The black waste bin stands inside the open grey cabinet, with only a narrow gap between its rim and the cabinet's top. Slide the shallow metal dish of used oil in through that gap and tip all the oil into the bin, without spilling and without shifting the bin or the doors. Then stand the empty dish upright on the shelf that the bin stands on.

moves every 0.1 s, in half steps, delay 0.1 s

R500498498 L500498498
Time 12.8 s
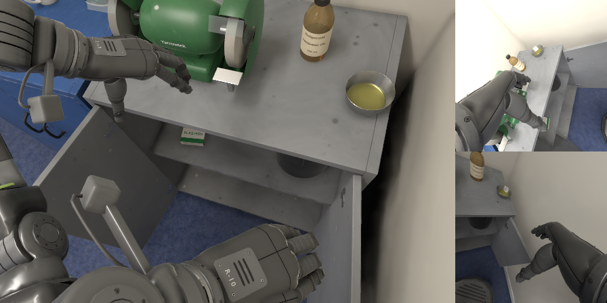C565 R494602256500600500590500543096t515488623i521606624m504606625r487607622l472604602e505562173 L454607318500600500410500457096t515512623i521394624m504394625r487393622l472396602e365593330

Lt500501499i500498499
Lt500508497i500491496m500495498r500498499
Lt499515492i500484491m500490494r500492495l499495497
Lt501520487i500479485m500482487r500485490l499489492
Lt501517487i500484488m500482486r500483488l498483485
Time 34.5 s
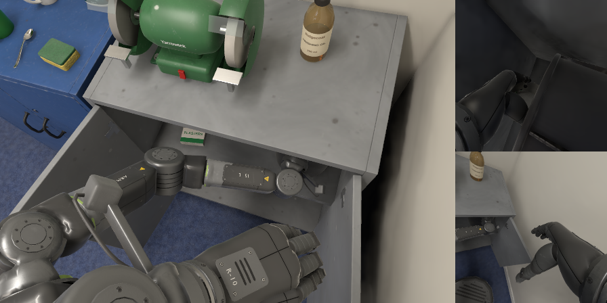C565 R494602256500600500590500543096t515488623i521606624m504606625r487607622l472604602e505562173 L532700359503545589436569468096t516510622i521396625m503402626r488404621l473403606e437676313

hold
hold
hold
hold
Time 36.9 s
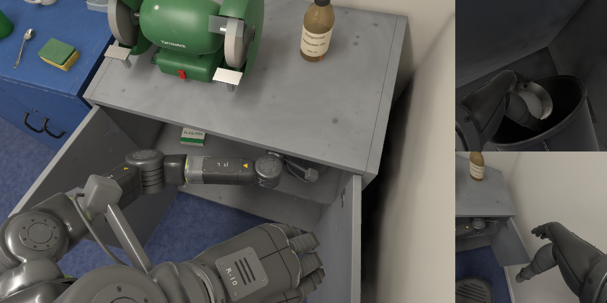C565 R494602256500600500590500543096t515488623i521606624m504606625r487607622l472604602e505562173 L531705357547571553480567428096t515511623i521395625m503402626r487404622l473403606e424681315

L494488488483510463500
L492480488488506458500
L489472486492502456500
L489470486494500456500
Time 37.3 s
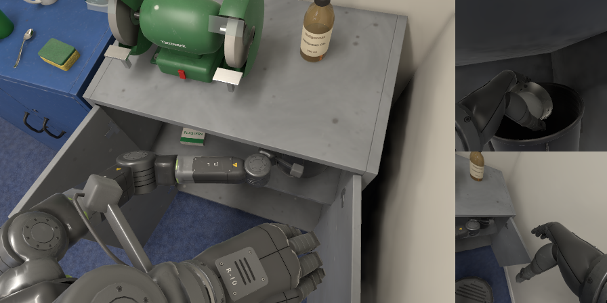C565 R494602256500600500590500543096t515488623i521606624m504606625r487607622l472604602e505562173 L531704356567562541492561421096t515511623i521395625m503402626r487404622l473403606e418683315

L489468486492500456500e484512491
L489470486488500458500
L487472486482500461500
L487474484478500461500
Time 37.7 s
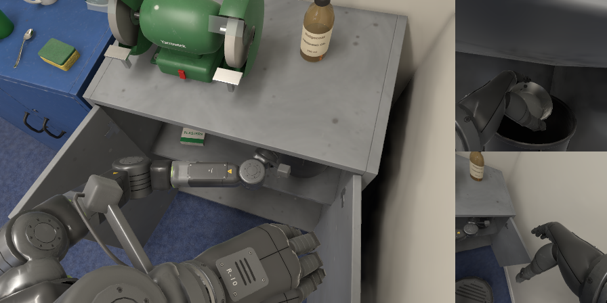C565 R494602256500600500590500543096t515488623i521606624m504606625r487607622l472604602e505562173 L529697353583541537510555417096t515511623i521395625m503402626r487404622l473403606e414685313

L485476481476500461500
L485476475477500463500
L483476467473498465500
L480474457471498469500e485516479
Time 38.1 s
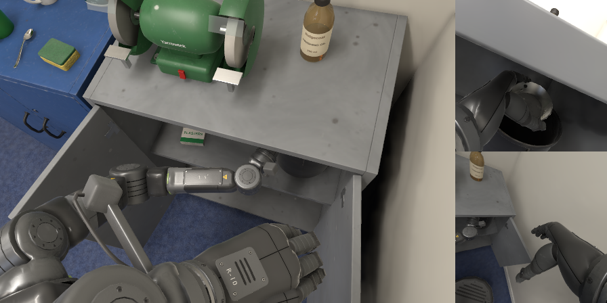C565 R494602256500600500590500543096t515488623i521606624m504606625r487607622l472604602e505562173 L527692349592524532522537410096t515511623i521395625m503402626r487404622l473403606e411688310

L472480439467500475500e475518477
L463486419465500485500e469522471
L460500401468502503500e467522467
L462508395475504521500t499495501i498508502m502510500e475518471
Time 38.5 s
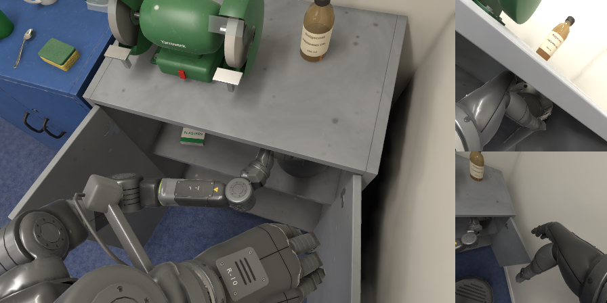C565 R494602256500600500590500543096t515488623i521606624m504606625r487607622l472604602e505562173 L521689337594518528526513404096t515511623i521395625m503402626r487404622l473403606e407692305

L472520399481508533500e489514476
L482528409487512537500e497510482
L489546428493522532500e484500501
L490564450497532524500e465490519
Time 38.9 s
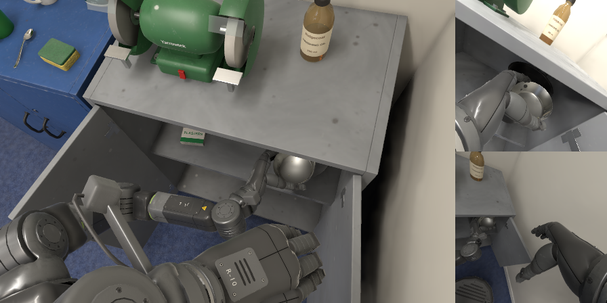C565 R494602256500600500590500543096t515488623i521606624m504606625r487607622l472604602e505562173 L516694318590539520519506402096t515511623i521395625m504402626r487404622l473403606e404695300

L491582466497538520500e455482534
L495590476497542516500e459478538
L497602484499544514500e463474535
L498610496500542510500e471478529
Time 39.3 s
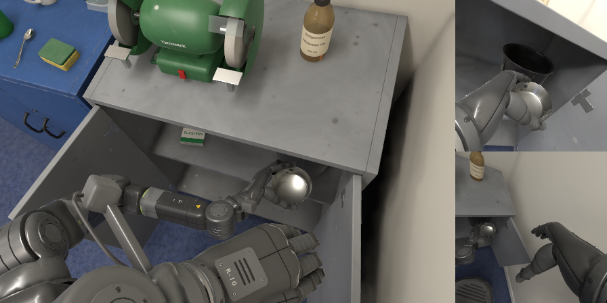C565 R494602256500600500590500543096t515488623i521606624m504606625r487607622l472604602e505562173 L515711311586550496493504400096t515511623i521395624m504402626r487404622l473403606e397692304

L492620506502538504500e477486517
L485620517504534500500
L469616525504528498500e473516469
L455606536502520498500e467534433
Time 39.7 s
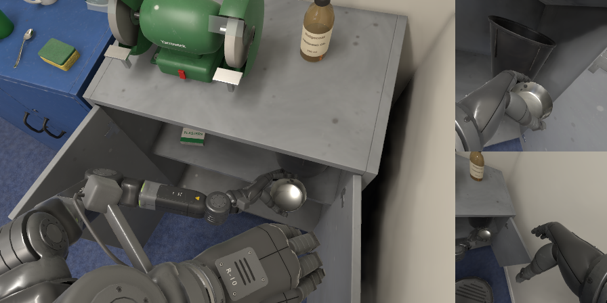C565 R494602256500600500590500543096t515488623i521606624m504606625r487607622l472604602e505562173 L513733312582553477469506405096t515511623i521396625m504402626r487404622l473403606e392690308

L440586544500510500500e463540413
L434560551e465532421
L444532546
L459516536502498500500
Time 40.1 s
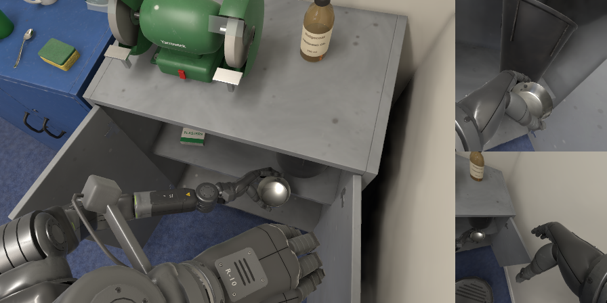C565 R494602256500600500590500543096t515488623i521606624m504606625r487607622l472604602e505562173 L502749320580552471463506407096t515511623i521396625m504402626r487404622l473403606e386696294

L481504519
L494500506
L500498500500498502500
hold
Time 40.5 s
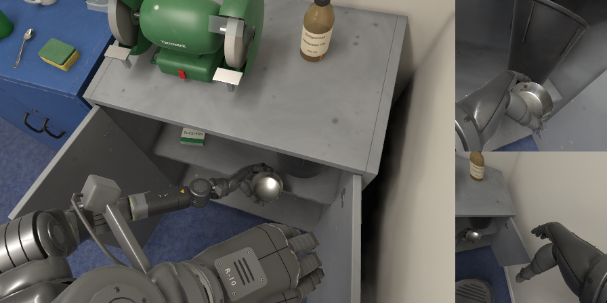C565 R494602256500600500590500543096t515488623i521606624m504606625r487607622l472604602e505562173 L498750324580552472463506407096t515511623i521395625m504402626r487404622l473403606e384697290

hold
hold
hold
hold
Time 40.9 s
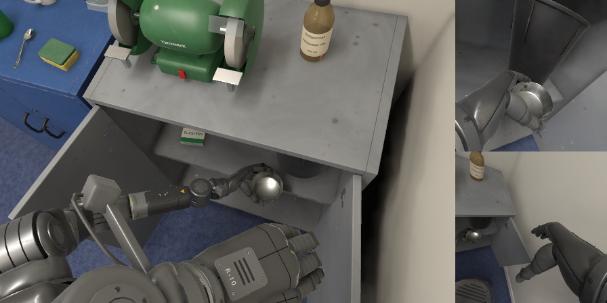C565 R494602256500600500590500543096t515488623i521606624m504606625r487607622l472604602e505562173 L498750324580553472464506407096t515511623i521395624m504402626r487404622l473403606e383697292

L502498498
hold
L502498500
hold
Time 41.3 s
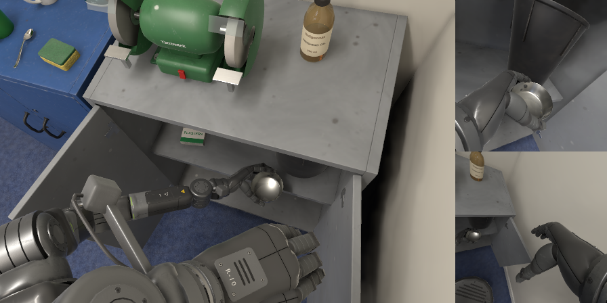C565 R494602256500600500590500543096t515488623i521606624m504606625r487607622l472604602e505562173 L499750324580553472464506407096t515511623i521395624m504402626r487404622l473403606e384697292

hold
hold
hold
hold
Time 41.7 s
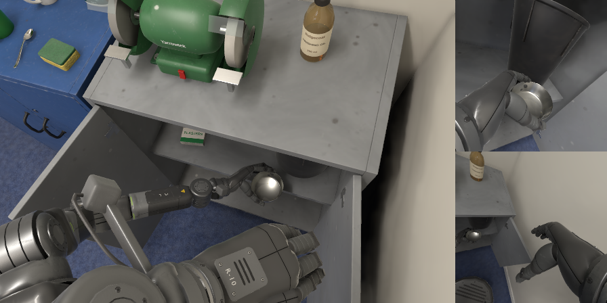C565 R494602256500600500590500543096t515488623i521606624m504606625r487607622l472604602e505562173 L499750324580553472464506407096t515511623i521395624m504402626r487404622l473403606e384697292

hold
hold
hold
L496502506500498500500
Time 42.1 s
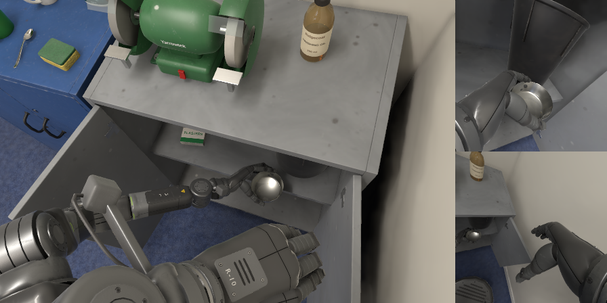C565 R494602256500600500590500543096t515488623i521606624m504606625r487607622l472604602e505562173 L499750324580553472464506407096t515511623i521395624m504402626r487404622l473403606e384697292

L493506516498496500500
L485512537496492502500
L478516553494488504500
L469518569496486504500i499509503r500501500
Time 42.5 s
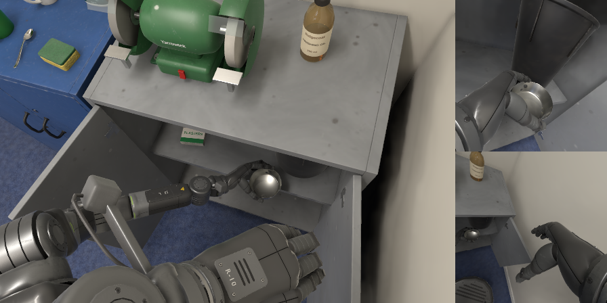C565 R494602256500600500590500543096t515488623i521606624m504606625r487607622l472604602e505562173 L497752329581553474467504406096t515511623i521395624m504402626r487404622l473403606e384697291

L463522576498486502500
L465524575500490500500
L471528567502492500500
L480530557502494500500
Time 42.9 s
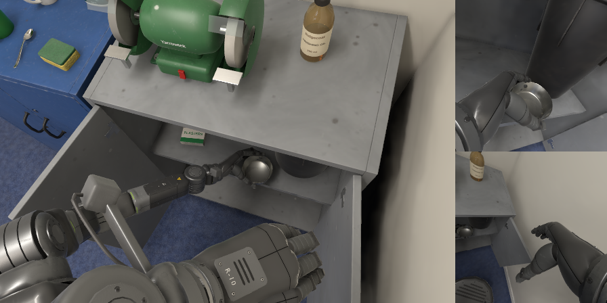C565 R494602256500600500590500543096t515488623i521606624m504606625r487607622l472604602e505562173 L491757343582553479474502403096t515511623i522395625m504402626r487404622l473403606e386697291

L488534545500494500500e553512484
L493530530e550508488
L497524520500496502500
L498514510
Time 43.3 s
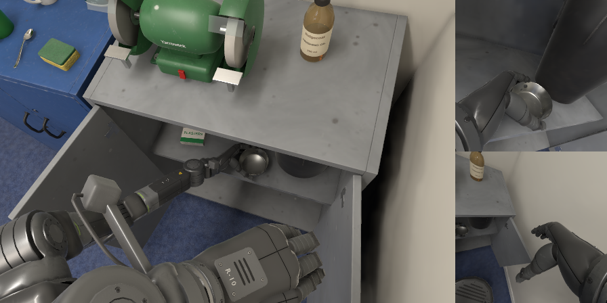C565 R494602256500600500590500543096t515488623i521606624m504606625r487607622l472604602e505562173 L488763351583553482477502403096t515511623i522395625m504402626r487404622l473403606e395700289

L498508506
L496508502500498502500i497510503l500499500
hold
L498506500
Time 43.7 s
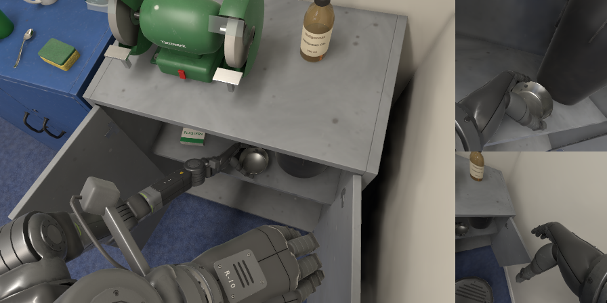C565 R494602255500600500590500543096t515488623i521606624m504606625r487607622l472604602e505562173 L488764352583554483478503402096t516511623i523395625m505402626r487404622l473402606e399700288

hold
hold
hold
Li496510503l500501501
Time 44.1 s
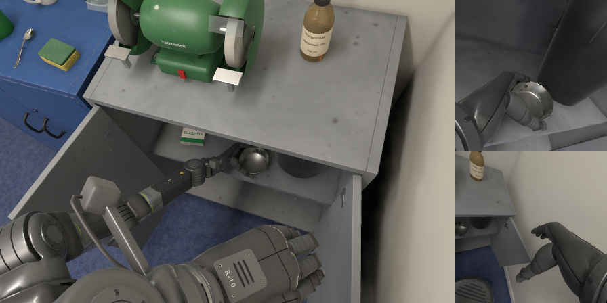C565 R494602256500600500590500543096t515488623i521606624m504606625r487607622l472604602e505562173 L488764352583554484479504402096t516511623i523395625m505402626r487404622l473402606e399700288

hold
hold
hold
L498506498
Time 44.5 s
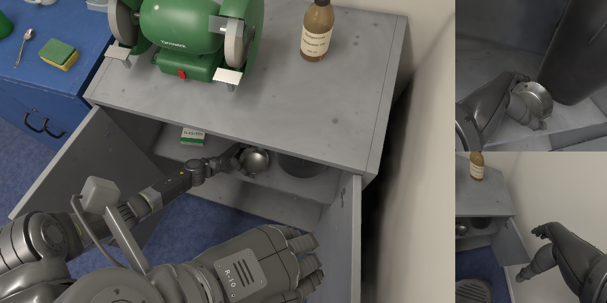C565 R494602256500600500590500543096t515488623i521606624m504606625r487607622l472604602e505562173 L488764353583554484479504402096t516511623i523395625m505402626r487404622l473403606e399700288

hold
hold
hold
hold
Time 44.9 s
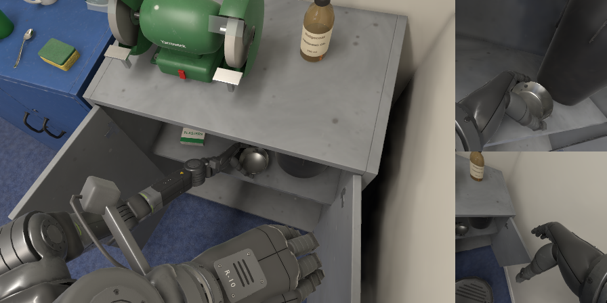C565 R494602256500600500590500543096t515488623i521606624m504606625r487607622l472604602e505562173 L488764353583554484479504402096t516511623i523395625m505402626r487404622l473403606e399700288

hold
hold
hold
hold
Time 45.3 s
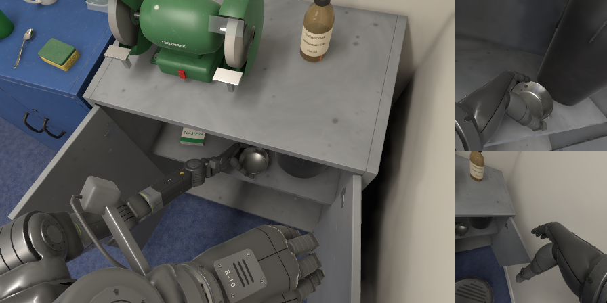C565 R494602256500600500590500543096t515488623i521606624m504606625r487607622l472604602e505562173 L488764353583554484479504402096t516511623i523395625m505402626r487404622l473403606e399700288

hold
hold
hold
hold
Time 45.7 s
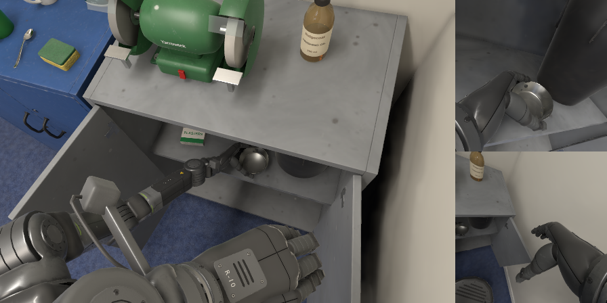C565 R494602256500600500590500543096t515488623i521606624m504606625r487607622l472604602e505562173 L488764353583554484479504402096t516511623i523395625m505402626r487404622l473403606e399700288

Lt499497501i498505502m500505500
Lt500499500i500501500m500501500
Lt500501500i500499500m500499500r500499500l500499500
Li499499499m500498500r500498500l500498499
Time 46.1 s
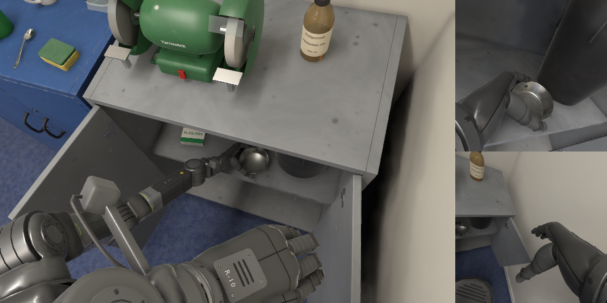C565 R494602256500600500590500543096t515488623i521606624m504606625r487607622l472604602e505562173 L488764353583554484479504402096t517513622i524395624m505401626r487405622l473403606e399700288

L498506498498500500500t499501500i498497498m500498500r500497500
Lt499501500i499494497m500497500r500496500l499500500
L500504498t499505498i497491495m500492498r500489498l499493496
Lt498507496i497487491m499488496r500485496l498486491
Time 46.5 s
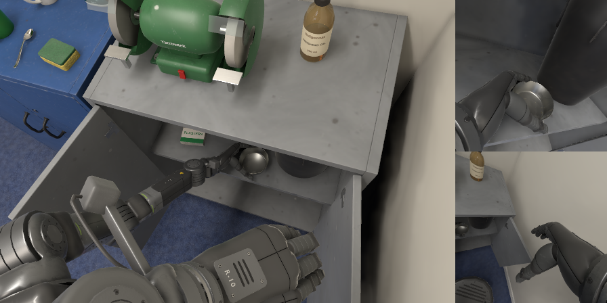C565 R494602256500600500590500543096t515488623i521606624m504606625r487607622l472604602e505562173 L488764353583553484478504402096t517517621i524393624m505398626r487400622l474403606e399700288

Lt498505496i496487489l498486491
Lt499500499i497490491m499495497l497488492
Lt500498501i499500500l497491493
Lt500497501i501506505l497492494
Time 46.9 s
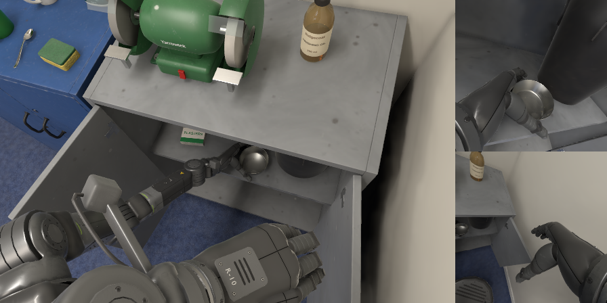C565 R494602256500600500590500543096t515488623i521606624m504606625r487607622l472604602e505562173 L488765352583554483479503402096t515521618i520378613m504387622r487387618l473390599e399700288

Li501509507l497493494
Lt501499500l497493494
Lt500500501l500502501
Lt499500500l501505504
